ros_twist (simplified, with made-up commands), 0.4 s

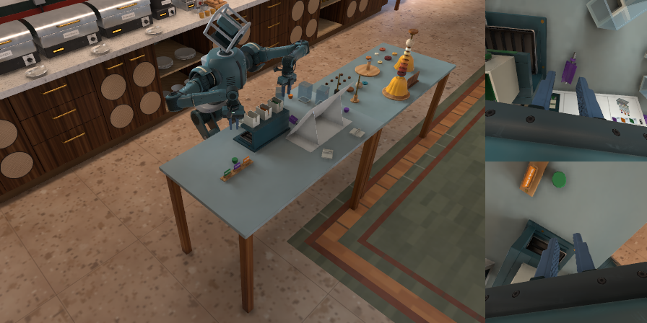R 391 -305 181, 0 -1 -100, -71 -70 0, 22. L 387 146 185, -1 -1 -100, 18 98 -1, 32. Base. Camera 1575 -1440 1362, -53 53 -66, 72 69 -2

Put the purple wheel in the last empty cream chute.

right_twist: {linear: {x: 0.000, y: 0.000, z: 0.000}, angular: {x: 0.00, y: 0.00, z: 0.00}}
right_gripper: {position: 0.022}
left_twist: {linear: {x: 0.008, y: 0.052, z: -0.222}, angular: {x: 0.00, y: -0.01, z: -0.09}}
left_gripper: {position: 0.032}
cmd_vel: {linear: {x: 0.000, y: 0.000}, angular: {z: 0.000}}
